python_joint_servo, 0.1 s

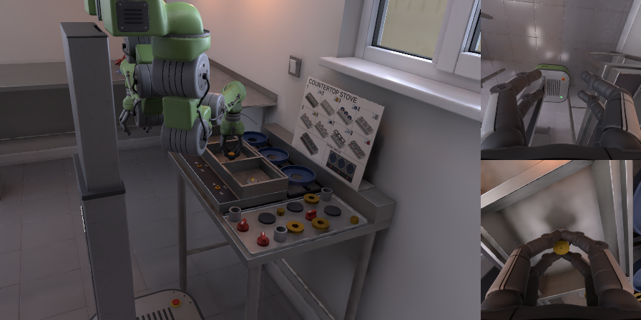R joints -50 7 79 5 144 109 -145, 403 183 76, 1 0 -100, 94 -35 1, 0, tips 19 -5 146, 18 7 146, -18 7 146, -18 -5 146. L joints 88 -62 89 85 122 146 -143, 90 454 120, 0 0 -100, 100 6 0, 60, tips 18 38 147, 18 -38 146, -18 -38 146, -18 38 146. Torso joints 740. Base. Camera -204 -1093 728, 41 80 -43, 90 -43 5
right.servo_j([-0.869, 0.120, 1.371, 0.089, 2.521, 1.911, -2.529])
right.gripper.move(0.000)
right.move_thumb(0.019, -0.005, 0.146)
right.move_index(0.018, 0.007, 0.146)
right.move_middle(-0.018, 0.007, 0.146)
right.move_ring(-0.018, -0.005, 0.146)
left.servo_j([1.535, -1.083, 1.546, 1.486, 2.124, 2.544, -2.495])
left.gripper.move(0.060)
left.move_thumb(0.018, 0.038, 0.147)
left.move_index(0.018, -0.038, 0.146)
left.move_middle(-0.018, -0.038, 0.146)
left.move_ring(-0.018, 0.038, 0.146)
torso.move(0.740)
base.move(0.000, 0.000, 0.000)

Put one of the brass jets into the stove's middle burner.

right.servo_j([-0.867, 0.118, 1.348, 0.114, 2.521, 1.911, -2.530])
right.move_thumb(0.019, 0.001, 0.143)
right.move_index(0.018, -0.001, 0.142)
right.move_middle(-0.018, -0.001, 0.142)
right.move_ring(-0.018, 0.004, 0.142)
left.servo_j([1.535, -1.095, 1.564, 1.476, 2.129, 2.537, -2.490])
left.move_index(0.018, -0.039, 0.147)
left.move_middle(-0.018, -0.039, 0.147)
left.move_ring(-0.018, 0.039, 0.147)
torso.move(0.739)
